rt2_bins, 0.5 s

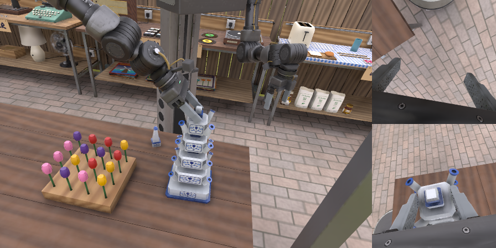R 451 -312 320, 48 52 -70, 74 -67 0, 54. L 440 125 222, 0 0 -100, 0 100 0, 110. Camera 882 -688 691, -64 50 -59, 57 82 7

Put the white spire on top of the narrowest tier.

0 99 116 148 131 130 135 106 128 128 128 128 128 128 0
